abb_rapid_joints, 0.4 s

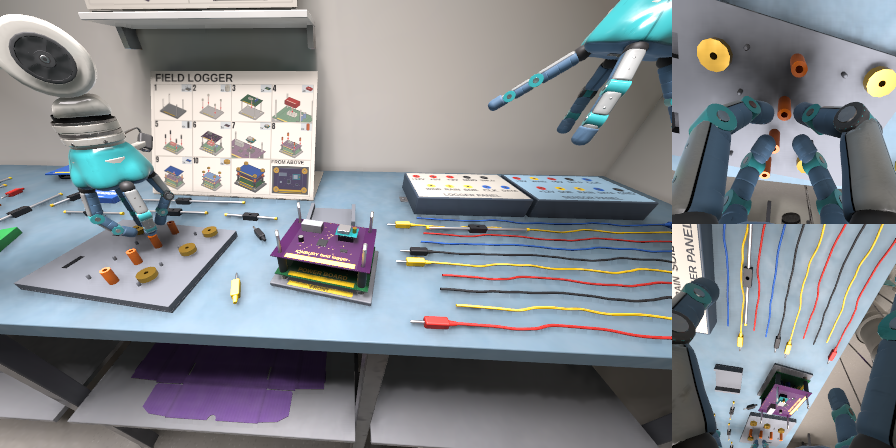R joints 80 71 -74 99 -77 82 80, 469 -302 205, -1 13 -99, -81 58 9, 116, tips 0 -65 123, 95 0 110, 0 65 123, -96 0 108. L joints 79 64 -95 99 -89 65 12, 462 310 62, 0 1 -100, 78 -62 -1, 24, tips 0 19 123, 19 0 123, 0 -19 123, -19 0 123. Torso joints 505. Base. Head 0 34. Camera 165 0 267, 82 0 -57, 0 -100 0
T_ROB_R: MoveAbsJ [80.1,71.4,-73.6,99.4,-76.6,81.9,80.2], vmax, fine, tool0;
T_ROB_R: g_MoveTo 116.4;
T_ROB_R: Set_thumb [0.0,-64.7,123.3];
T_ROB_R: Set_index [94.7,0.0,110.0];
T_ROB_R: Set_middle [0.0,65.0,123.3];
T_ROB_R: Set_ring [-96.4,0.0,108.4];
T_ROB_L: MoveAbsJ [78.8,63.6,-95.0,98.5,-89.1,64.8,11.7], vmax, fine, tool0;
T_ROB_L: g_MoveTo 24.5;
T_ROB_L: Set_thumb [0.0,19.0,123.1];
T_ROB_L: Set_index [19.2,0.0,123.1];
T_ROB_L: Set_middle [0.0,-18.8,123.3];
T_ROB_L: Set_ring [-18.6,0.0,123.4];
Set_torso [504.9];
Set_base [0.0,0.0,0.0];
Set_head [0.1,34.4];

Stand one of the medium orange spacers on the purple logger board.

T_ROB_R: g_MoveTo 115.9;
T_ROB_R: Set_thumb [0.0,-64.9,123.2];
T_ROB_R: Set_index [96.8,0.0,107.9];
T_ROB_R: Set_middle [0.0,65.4,123.1];
T_ROB_R: Set_ring [-96.5,0.0,108.6];
T_ROB_L: MoveAbsJ [76.4,61.8,-95.7,96.8,-91.2,62.6,12.1], vmax, fine, tool0;
T_ROB_L: g_MoveTo 24.3;
T_ROB_L: Set_index [19.1,0.0,123.2];
T_ROB_L: Set_middle [0.0,-18.7,123.3];
T_ROB_L: Set_ring [-19.0,0.0,123.5];
